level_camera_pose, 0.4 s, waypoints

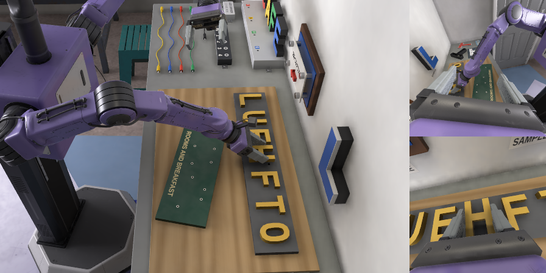R 191 1000 862, 76 64 3, 4 0 -100, 57. L 7 719 1054, -7 31 -95, -94 30 17, 94. Camera 1063, 1 73 68, 100 -1 0
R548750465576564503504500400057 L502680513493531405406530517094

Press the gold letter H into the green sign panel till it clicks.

R515744489576564489486500401047 L502680513493531405406531517094
